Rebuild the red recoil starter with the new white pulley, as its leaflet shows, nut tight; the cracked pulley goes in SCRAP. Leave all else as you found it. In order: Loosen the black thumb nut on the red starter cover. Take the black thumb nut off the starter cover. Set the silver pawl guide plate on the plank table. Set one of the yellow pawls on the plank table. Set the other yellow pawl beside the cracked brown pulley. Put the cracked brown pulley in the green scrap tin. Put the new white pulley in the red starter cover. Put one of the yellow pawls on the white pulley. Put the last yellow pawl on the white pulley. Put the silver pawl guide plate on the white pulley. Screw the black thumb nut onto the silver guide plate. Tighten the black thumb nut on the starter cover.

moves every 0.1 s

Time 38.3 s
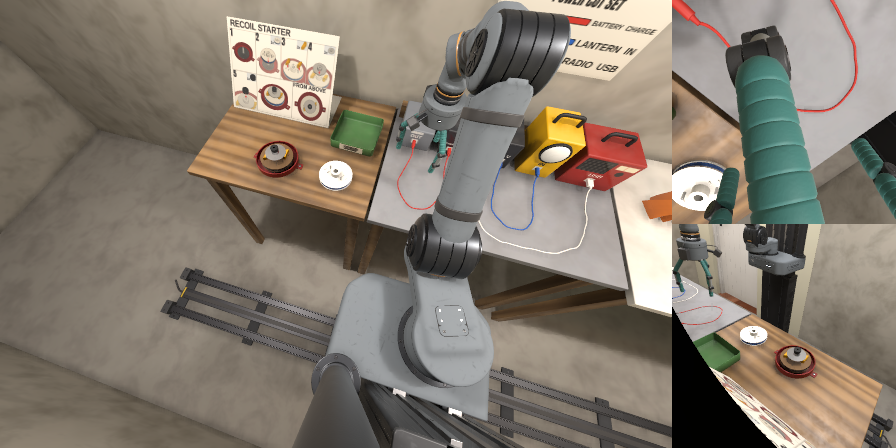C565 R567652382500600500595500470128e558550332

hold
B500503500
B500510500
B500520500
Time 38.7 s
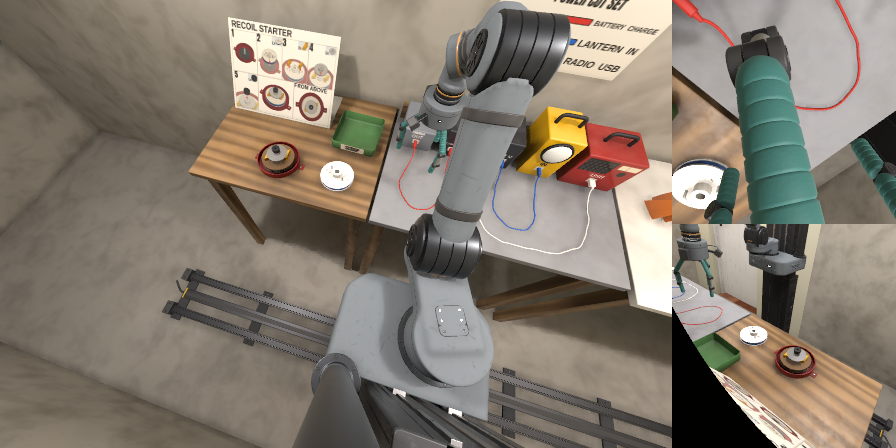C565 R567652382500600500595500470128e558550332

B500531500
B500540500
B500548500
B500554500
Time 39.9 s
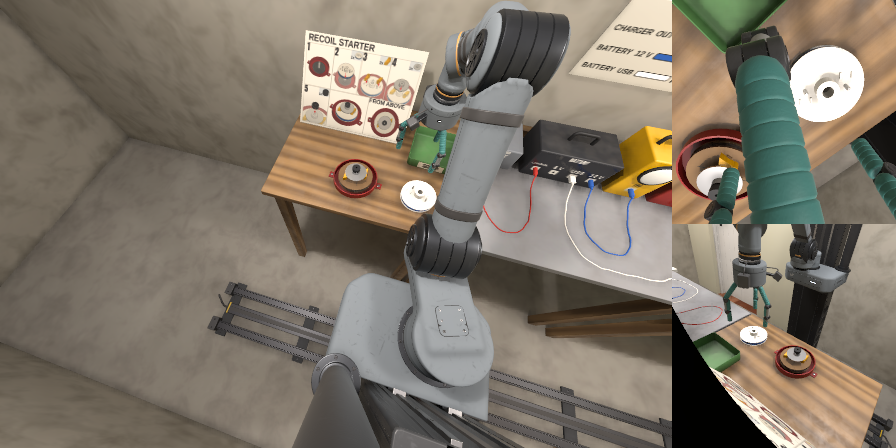C565 R568652382500600500595500470128e561550331

B500549501
B500542501
B500534500
B500524499
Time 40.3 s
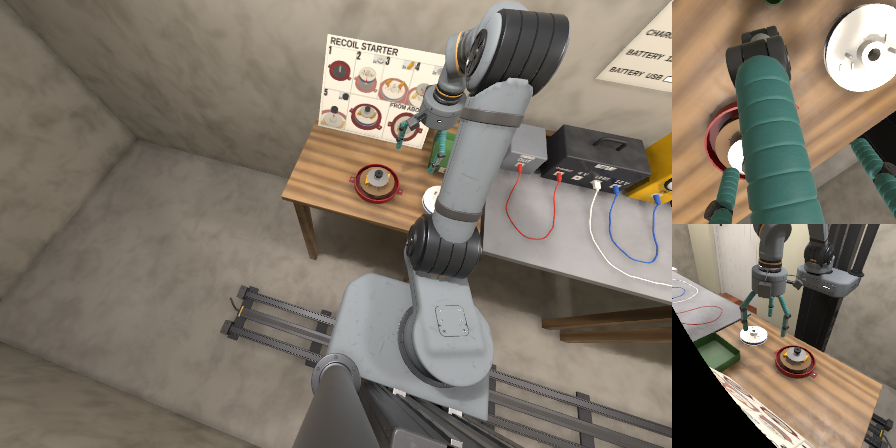C565 R568652382500600500595500470128e559550331

B500514500
hold
hold
R492500498500508500460 B500500500
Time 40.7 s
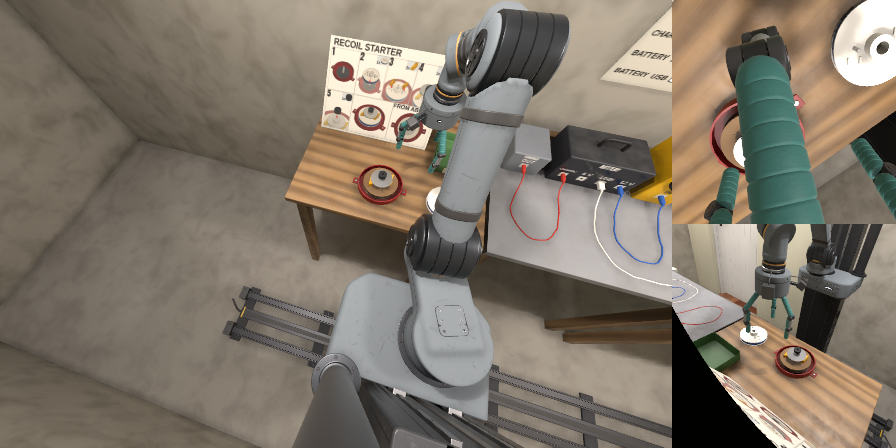C565 R567652382500600500595500468128e557550332

R482500496500516500460
R471500495500518500460
R466500493500518500460
R465500492500518500460
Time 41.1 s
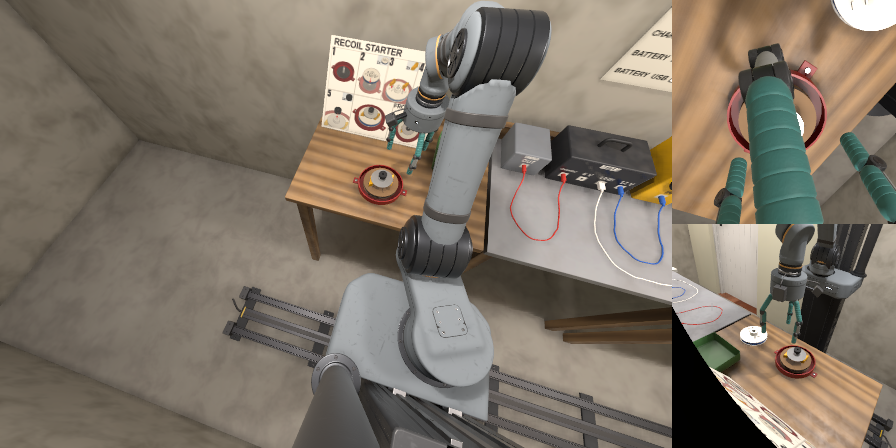C565 R555652379500600500582500443104e550548330

R464502492500518500460
R466509493500518500460
R472516494500518500460
R483520497500518500464
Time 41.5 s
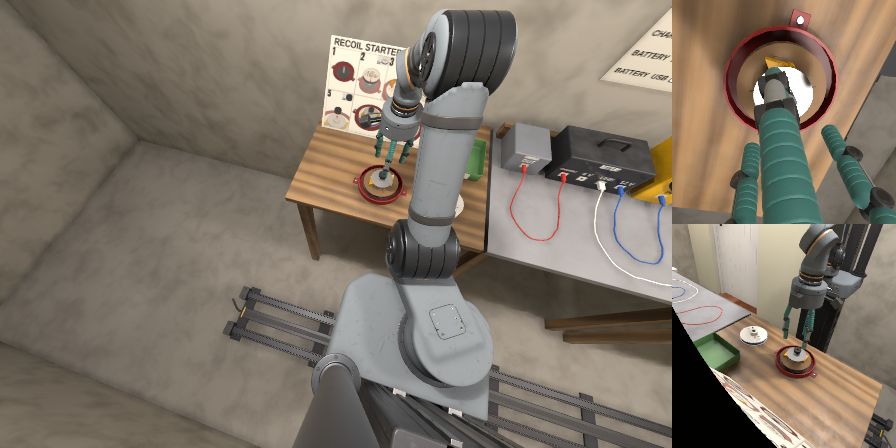C565 R541657376500600500564500423068e541548329

R492518499500517500500
R498510499500510501500
hold
hold
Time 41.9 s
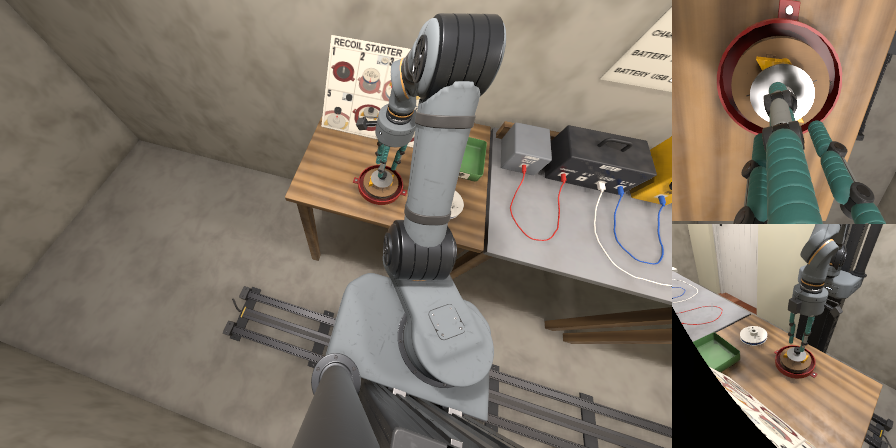C565 R540661376500600500554500416046e539550331

R500500500
R500502500
R501509499500500499500
R502516499
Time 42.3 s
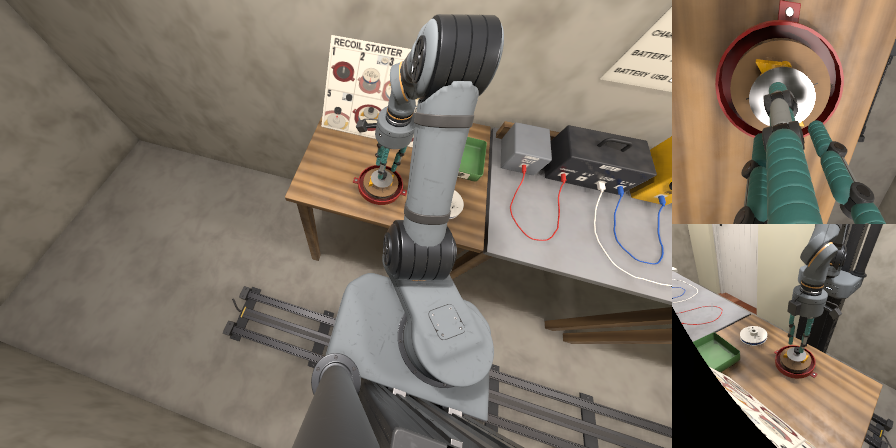C565 R541663376500600500554500416046e539551332

R501519499
R500518500
R500512500
R500505499500500500460
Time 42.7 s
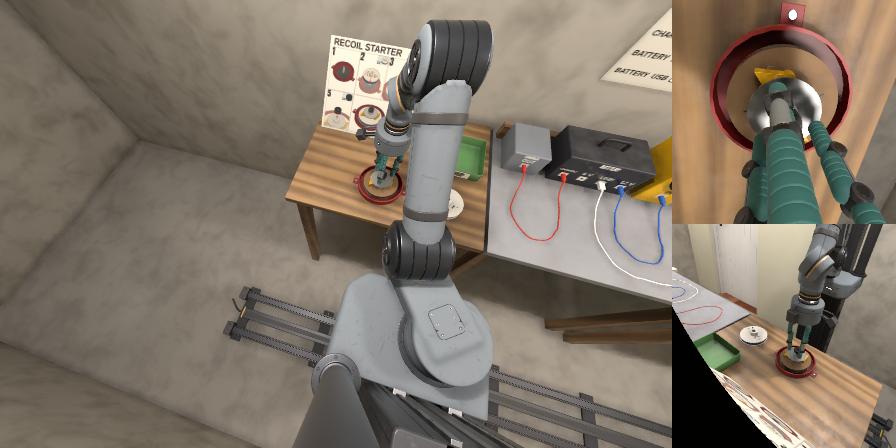C565 R541670376500600500554499416046e539554335

R500501499500500500460
R500500500500500500460
R500500500500500500461
hold
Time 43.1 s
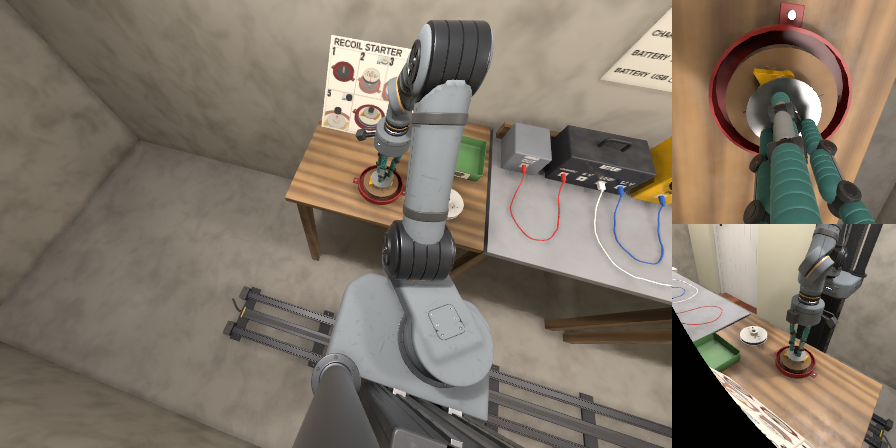C565 R541670375500600500554499416027e539554335

R500500500
hold
hold
hold
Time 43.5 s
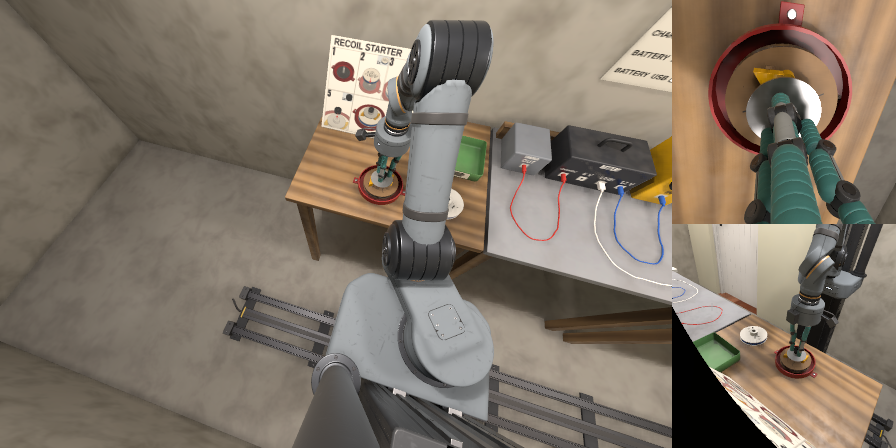C565 R541670376500600500554499416026e539554336

R500500500500477500500
R500500500500455500500
R500500500500447500500
R500500500500447500500
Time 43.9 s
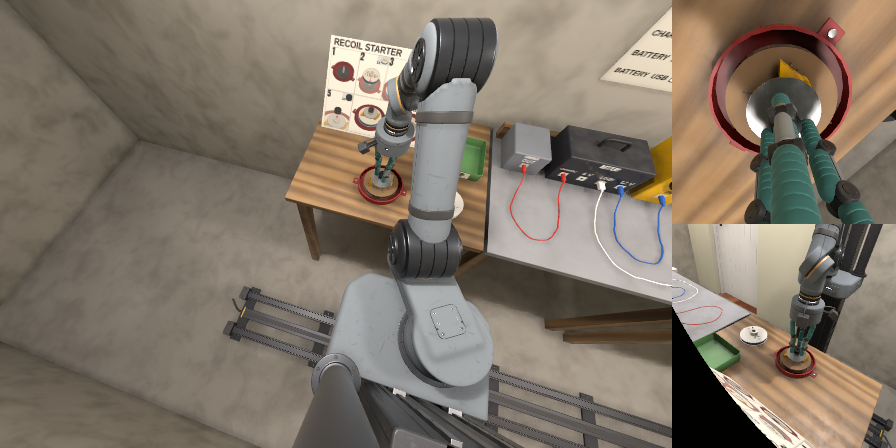C565 R541670376500600500589499455026e540553336

R500500500500447500500
R500500500500447500500
R500500500499447500500
R500500500499447500500
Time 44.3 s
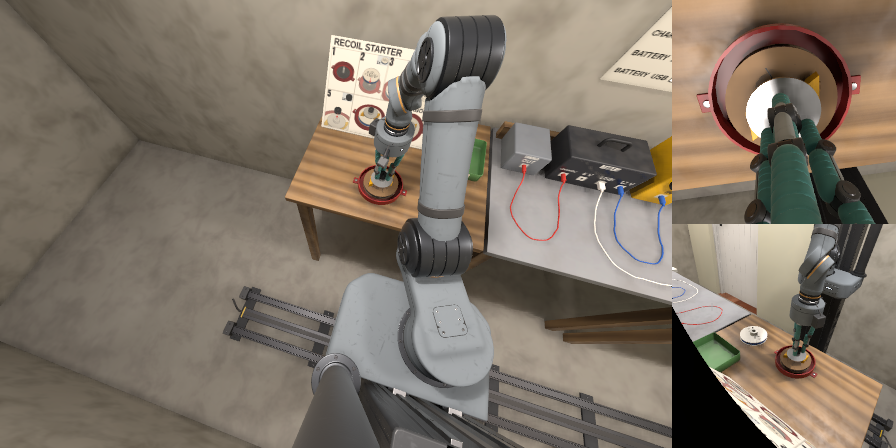C565 R541670376500600500590500543026e542553336

R500500500500447500500
R500500500500447500500
R500500500499447500500
R500500500500447500500
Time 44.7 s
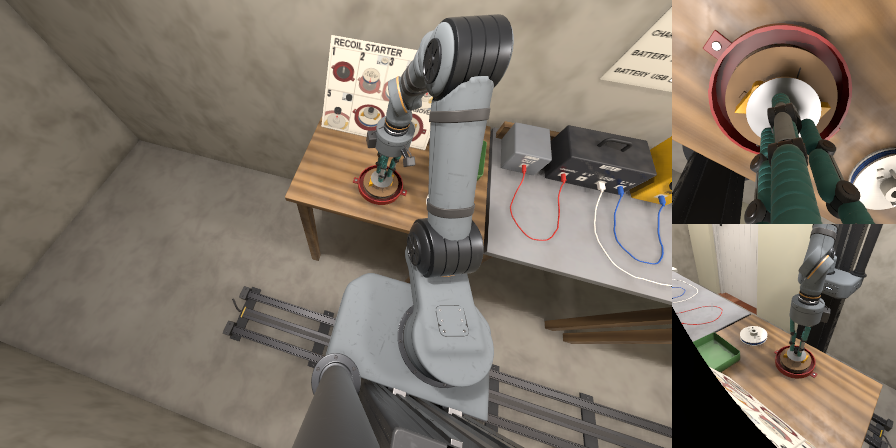C565 R541670376500600500541500591026e545553337

R500500499500447500500
R500500499500447500500
R500500499500447500500
R500500499500447500500
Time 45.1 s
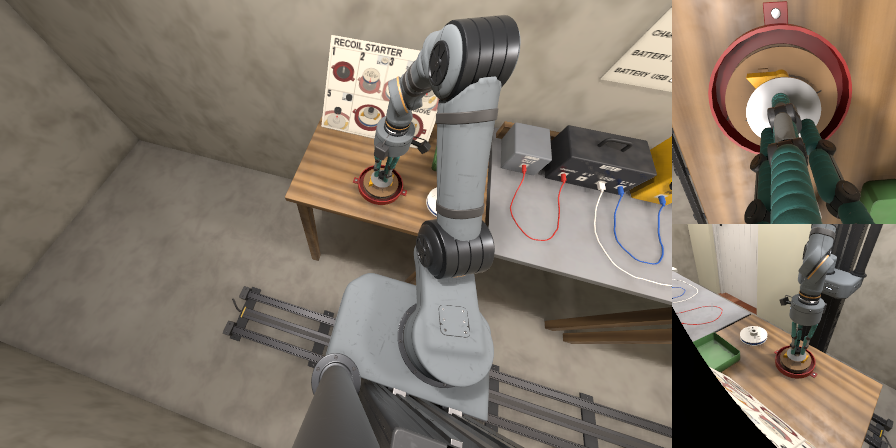C565 R541670376500600500453500588026e547553336

R500500499500447500500
R500500499500449500500
R500500499500461500500
R500500499500476500511
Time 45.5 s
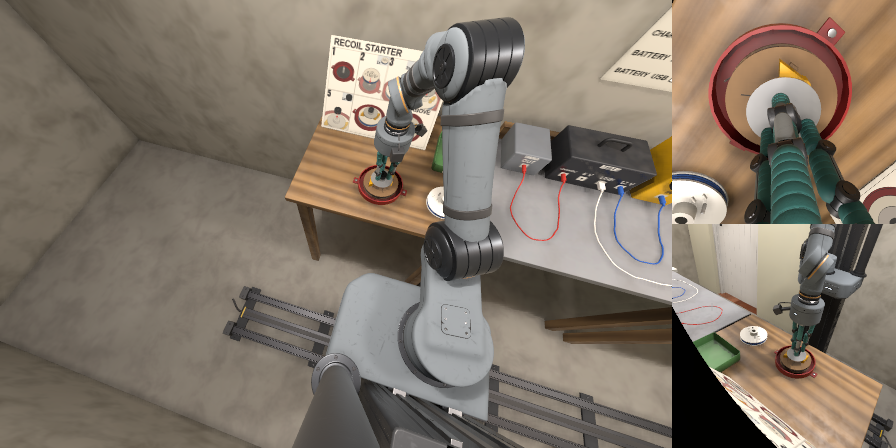C565 R541670376500600500409500541026e548554336

R500500499500489500500
R500500500500496500500
hold
hold
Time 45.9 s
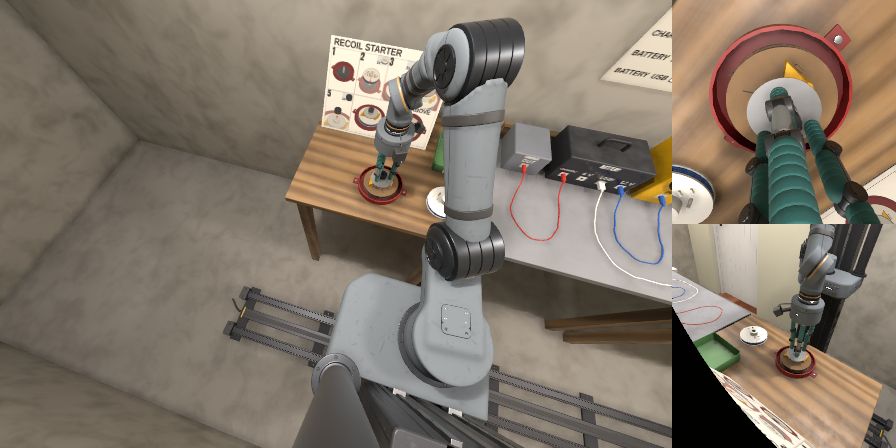C565 R541670376500600500406500535037e549554336

R500500500
hold
hold
R500500500500523500500
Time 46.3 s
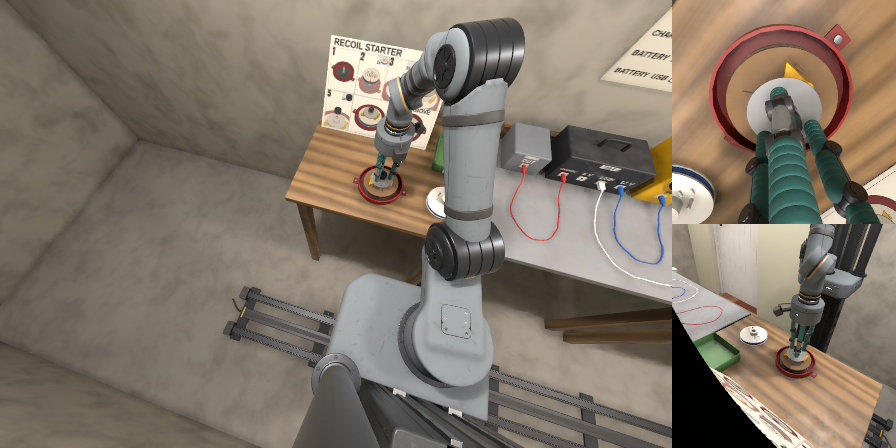C565 R541670376500600500408500539037e549554336

R500500500500545500500
R500500500500552500500
R500500500500553499500e492498501
R500500500500553499500
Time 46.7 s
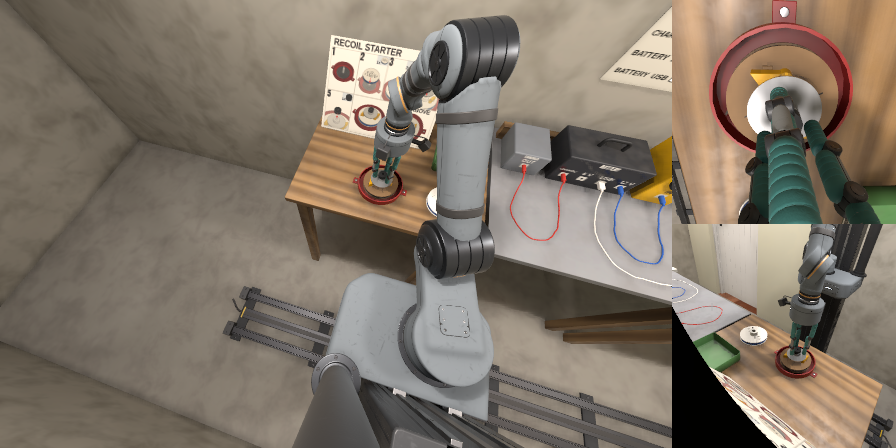C565 R541670376500600500454500589037e547554336

R499500500500552500500
R500500500500552500500
R501500500500553500500
R500500500500553500500
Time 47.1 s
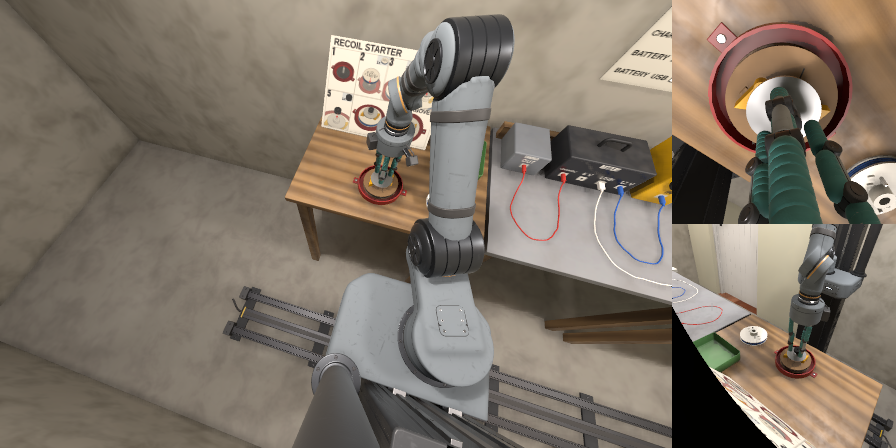C565 R541670375500600500542500591037e545553336

R500500500500553500500
R500499501500553500500
R500500501500552499500
R500500500500552499500
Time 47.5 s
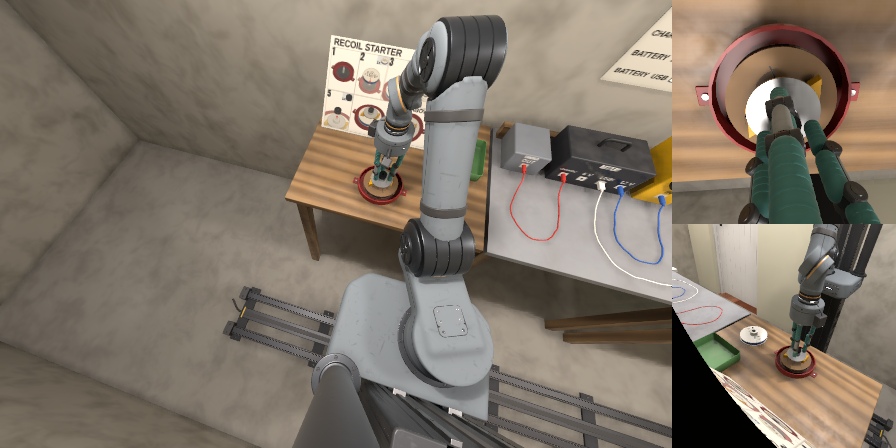C565 R541670376500600499594500534037e543553336

R500500500500553500500
R500500500500553500500
R500500500500552500500
R500500500501552499500
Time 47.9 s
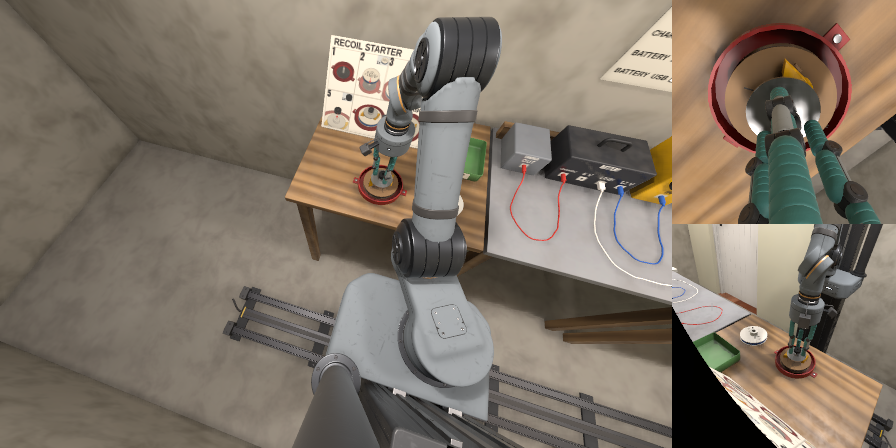C565 R541670376500600499590500455037e541553336

R500500500501553499500
R500500500500553500500
R500500500500553500500
R500500501500553500500
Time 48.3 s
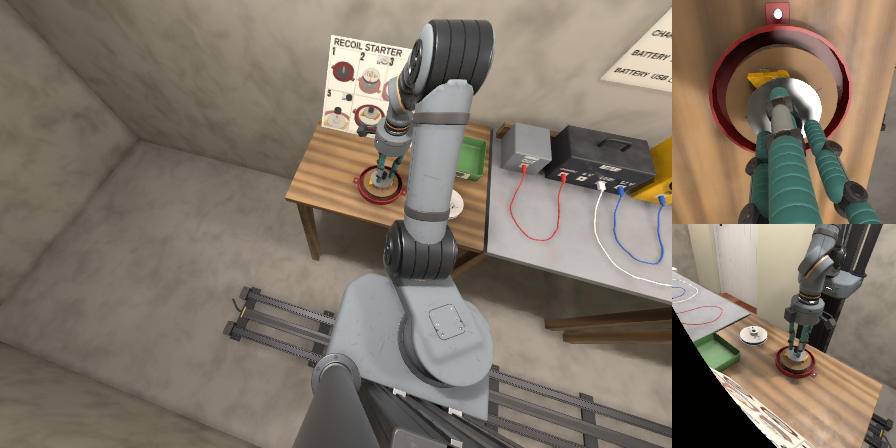C565 R541670376500600499530499405037e539554336

R500500500500552500500
R500500500500552499500
R500500500500553499500e491504496
R500500500500553500500
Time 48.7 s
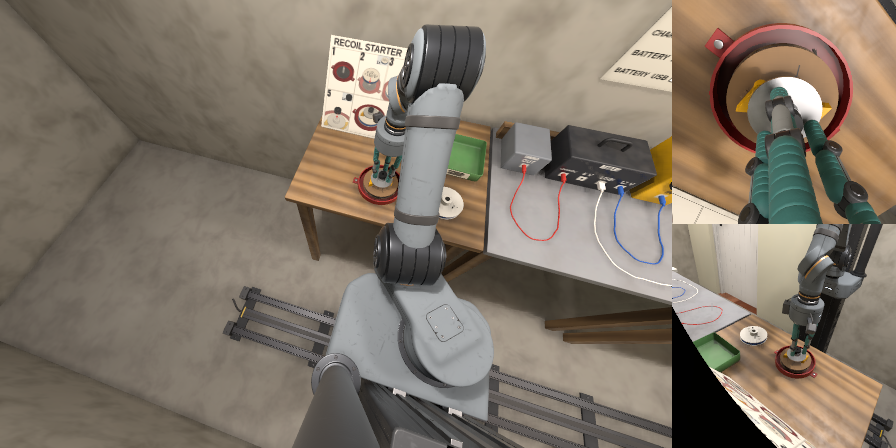C565 R541670376500600499452499412037e537555335

R499500499500552499500
R500500500500552499500
R500500501500550499500
R500500500500538500500
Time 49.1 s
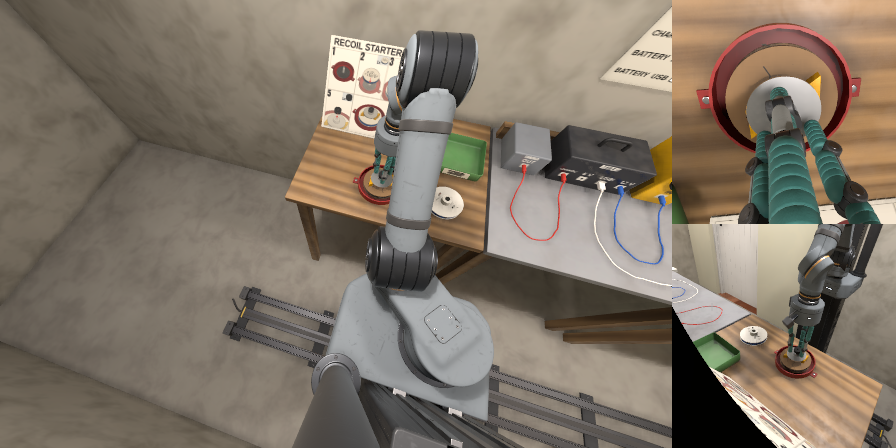C565 R541670376500600499405500469037e535556334

R500500500500524500463
R501500500500511499500
R500500500500503499500
hold
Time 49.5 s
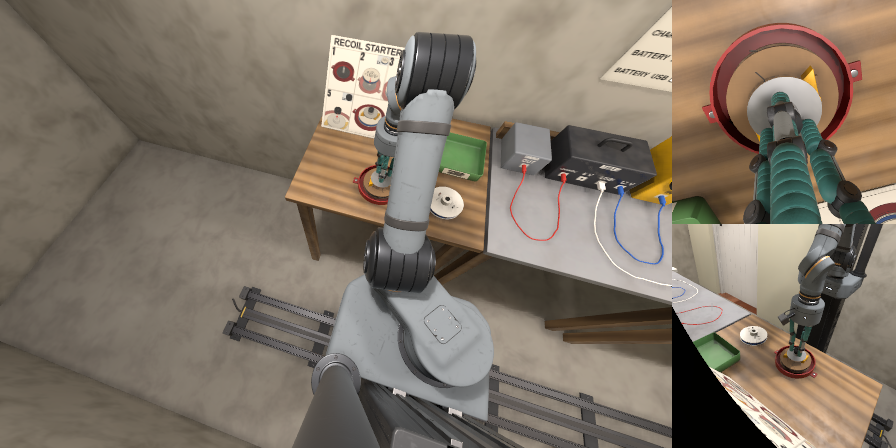C565 R541670375501600499401500484028e535557333

hold
hold
hold
R500500500500478500500
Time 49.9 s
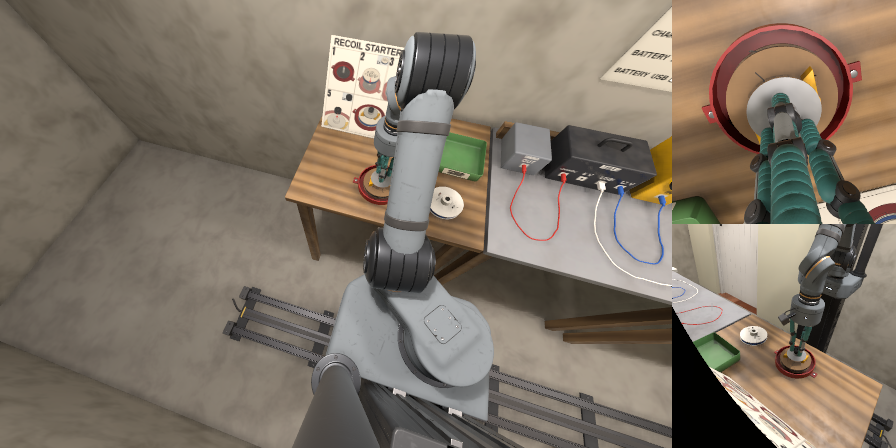C565 R541670376501600499402500480026e535557333

R500500500500456500500
R500500500500448501500
R500500500500448501500
R500500500500448500500
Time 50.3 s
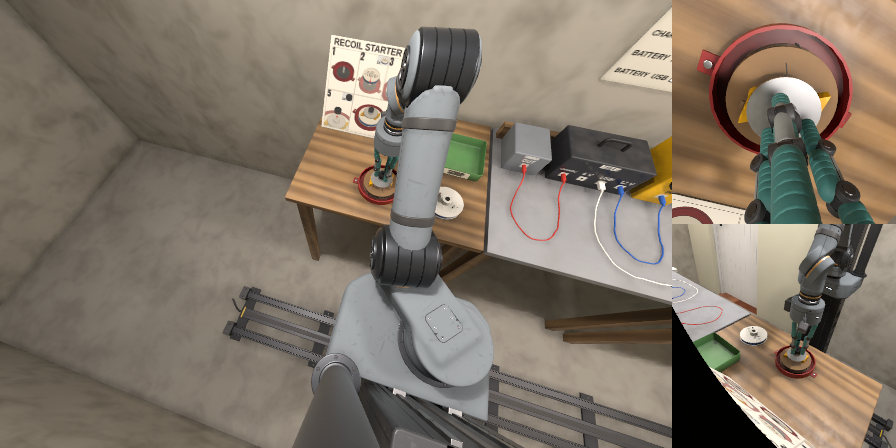C565 R541670376501600500437500423026e536555334

R500500500500448500500
R500500500500448500500
R500500500499448500500
R500500500499448500500
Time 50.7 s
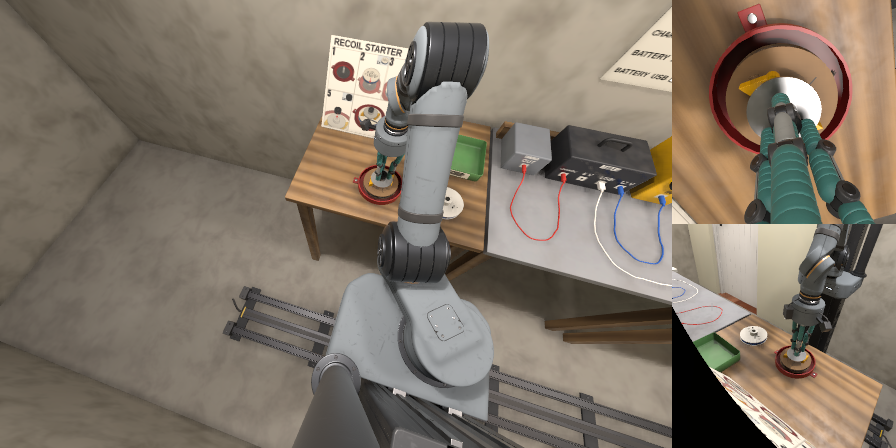C565 R541670376501600500520500402026e538554335

R500500500499448500500
R500500500499448500500
R500500500499448500500
R500500500499448500500
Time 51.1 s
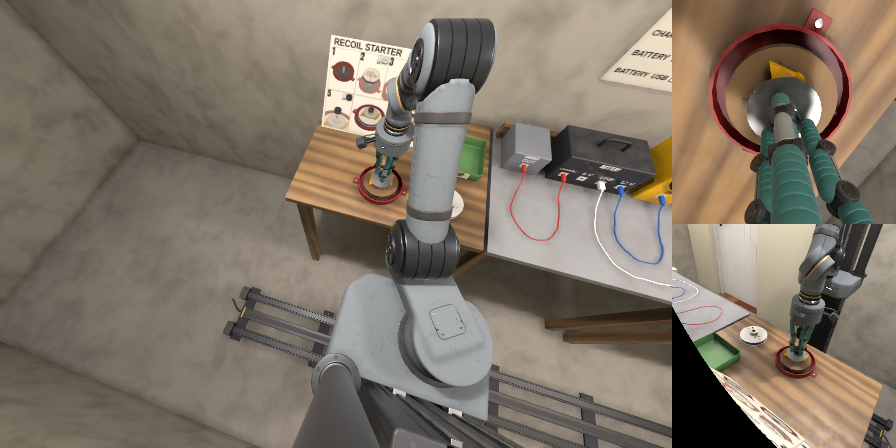C565 R541670376501600500578500438026e540553336

R500500500499448500500
R500500500499448500500
R500500500499448500500
R500500500499447500500
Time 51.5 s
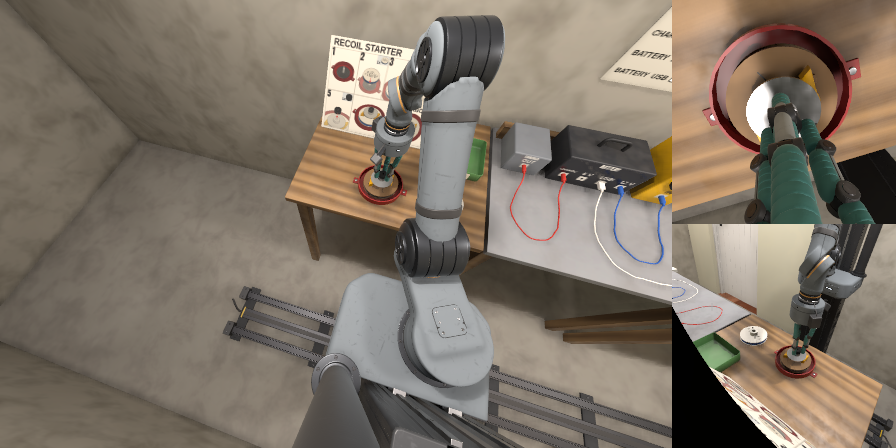C565 R541670376500600500599500512026e542553336

R500500500499447500500
R500500500499448500500
R500500500499448500500
R500500500499448500500
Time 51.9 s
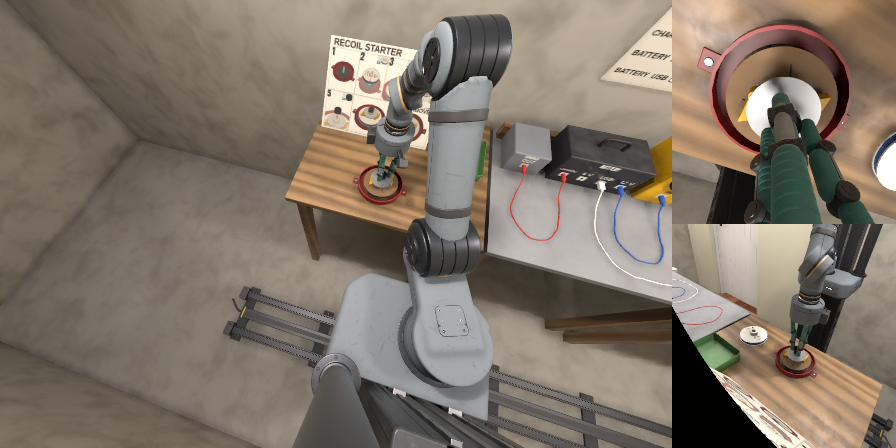C565 R541670376500600500552500585026e544553336

R500500500500448499500
R500500500500448499500
R500500500500448500500
R500500500500448500500
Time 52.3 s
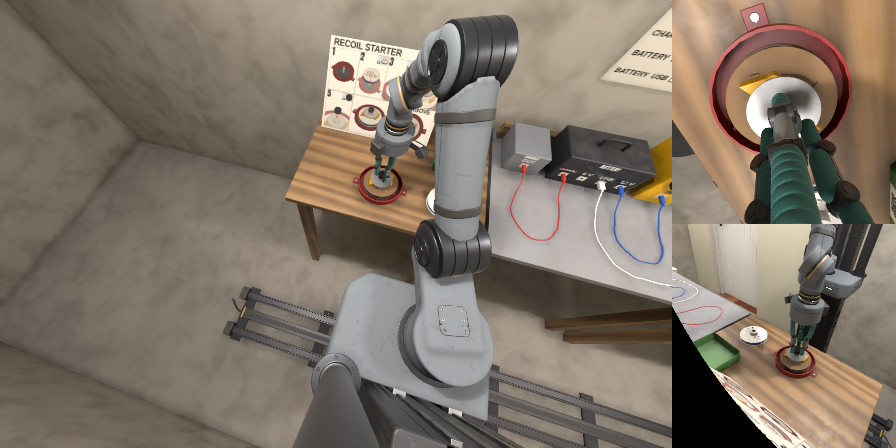C565 R541670376500600500476500597026e546553336

R500500500500448500500
R500500499500448500500
R500500499500450500500
R500500499500462500500
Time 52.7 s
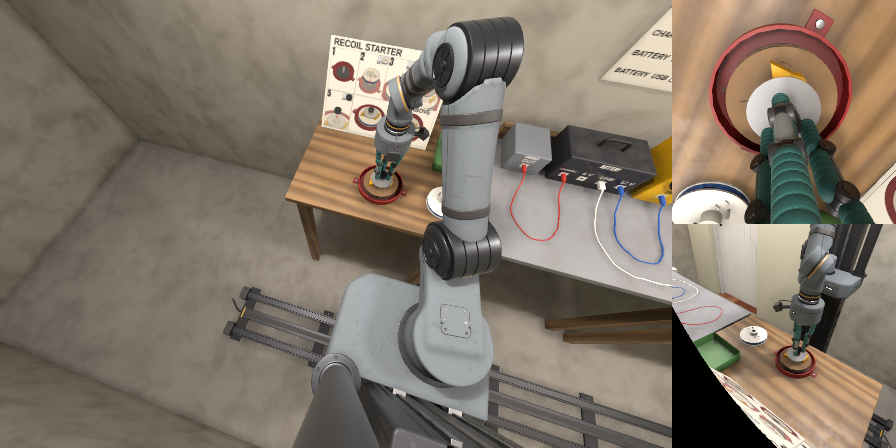C565 R541670376500600499416500555026e548554336

R500500499500476500511
R500500499500488500500
hold
hold
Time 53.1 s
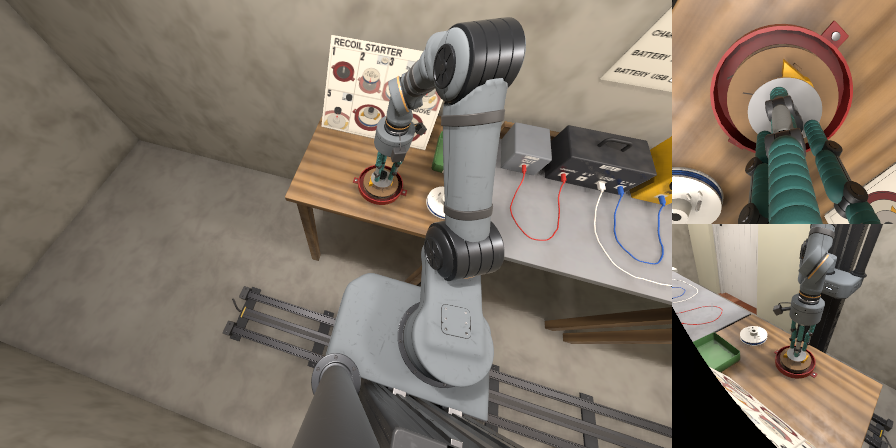C565 R541670375500600499409500541037e549554336

hold
hold
R500500500500523500500
R500500501500545500500
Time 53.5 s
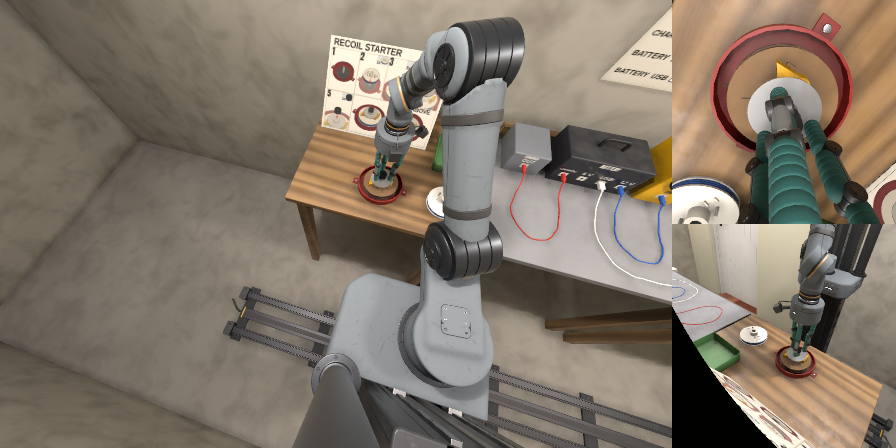C565 R541670376500600500421500561037e548554336

R500500501500552499500
R500500500500552499500e492498501
R500500499500553500500
R499500500500553500500
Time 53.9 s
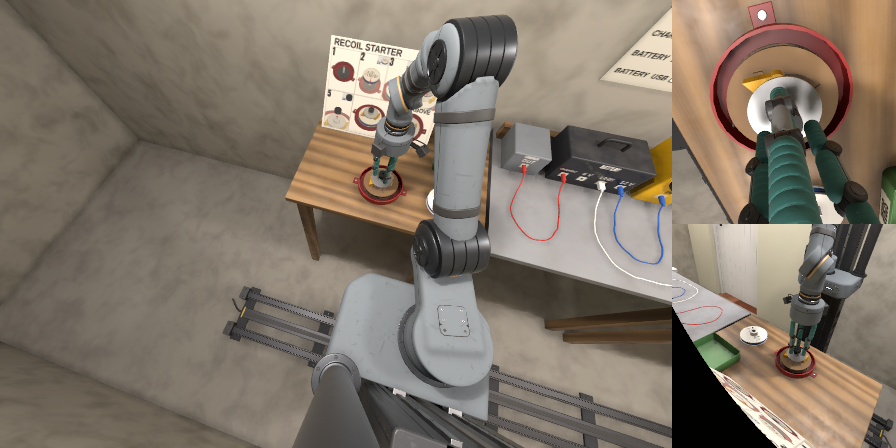C565 R541670375500600499489501599037e546553336

R500500501500553500500
R500500501500552500500
R500499500500552499500
R500499500500553499500
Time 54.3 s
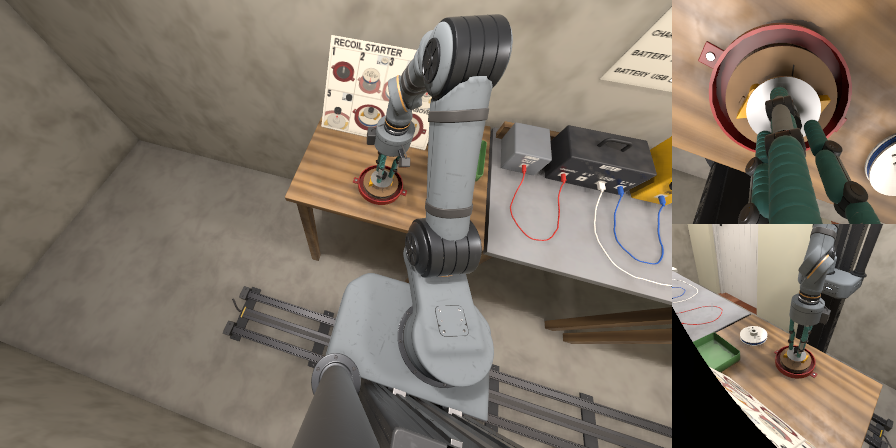C565 R541669376500600499563500577037e544553336

R500500500500553500500
R500501500500553500500
R501500500500553500500
R500500500501552499500
